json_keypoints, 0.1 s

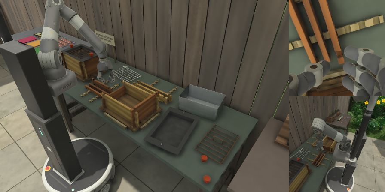R 422 -74 137, 1 -1 -100, 90 -44 1, 22, tips 0 -24 176, 30 21 178, 0 21 178, -30 22 178. Base. Camera -533 -1165 1016, 64 49 -59, 58 -81 -4
{"arm": {"points": [420.9, -72.5, 257.4, 403.5, -64.7, 137.1, 440.8, -83.0, 137.7], "thumb": [0.0, -23.5, 175.6], "index": [30.3, 20.9, 178.0], "middle": [0.0, 21.3, 178.2], "ring": [-30.3, 21.5, 178.4]}, "base": [0.0, 0.0, 0.000]}

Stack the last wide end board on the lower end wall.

{"arm": {"points": [431.7, -24.0, 244.5, 412.7, -17.3, 124.3, 452.0, -31.4, 124.6], "thumb": [0.0, -23.7, 175.6], "index": [30.3, 20.4, 178.0], "middle": [0.0, 21.4, 178.1], "ring": [-30.3, 21.1, 178.3]}}
